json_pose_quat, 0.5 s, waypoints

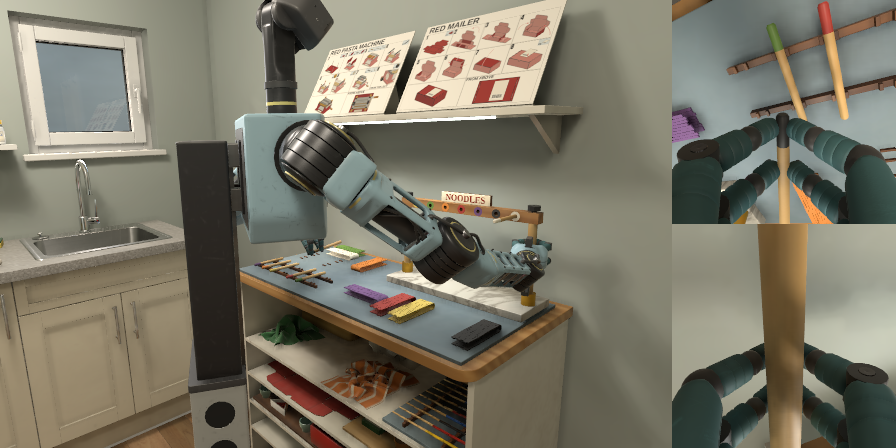R 703 48 1060, 69 72 0, -72 69 0, 5, tips 19 -10 131, 19 11 131, -19 10 131, -19 -10 131. L 213 478 995, 24 -11 -97, -10 98 -14, 3, tips 19 9 130, 19 -11 130, -19 -10 131, -19 10 130. Base. Camera -85 -911 1368, 25 95 -20, 96 -26 -2
{"right": {"position": [0.703, 0.048, 1.060], "rotation": [0.649, -0.278, 0.651, 0.280], "gripper": 0.005, "thumb": [0.019, -0.010, 0.131], "index": [0.019, 0.011, 0.131], "middle": [-0.019, 0.010, 0.131], "ring": [-0.019, -0.010, 0.131]}, "left": {"position": [0.213, 0.478, 0.995], "rotation": [0.116, -0.059, 0.989, -0.064], "gripper": 0.003, "thumb": [0.019, 0.009, 0.130], "index": [0.019, -0.011, 0.130], "middle": [-0.019, -0.010, 0.131], "ring": [-0.019, 0.010, 0.130]}, "base": [0.000, 0.000, 0.000]}

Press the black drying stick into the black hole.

{"right": {"gripper": 0.004, "thumb": [0.019, -0.010, 0.130], "middle": [-0.019, 0.010, 0.132]}, "left": {"position": [0.356, 0.340, 1.081], "rotation": [0.252, 0.058, 0.946, -0.195], "gripper": 0.000, "thumb": [0.019, -0.007, 0.122], "index": [0.019, 0.015, 0.116], "middle": [-0.019, 0.018, 0.115], "ring": [-0.019, -0.015, 0.116]}}
